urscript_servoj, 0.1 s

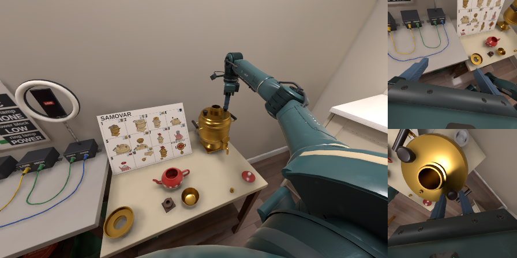R joints 90 53 -67 45 -106 105 -54, 536 -533 276, 1 0 -100, 70 -71 0, 31. L joints -6 63 39 123 -83 86 -17, 389 353 316, 53 -48 -70, -67 -74 0, 110. Torso joints 326. Base. Camera 103 -48 570, 68 -44 -58, -55 -84 0
servoj([1.5674, 0.9253, -1.1773, 0.7936, -1.8483, 1.8377, -0.9486]) # right
rq_move(183) # right
servoj([-0.1028, 1.1009, 0.6726, 2.1535, -1.4436, 1.5085, -0.3009]) # left
rq_move(0) # left
set_torso([0.326])
set_base([0.000, 0.000, 0.0000])

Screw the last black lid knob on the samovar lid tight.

servoj([1.5744, 0.9240, -1.2039, 0.7883, -1.8298, 1.8285, -1.4742]) # right
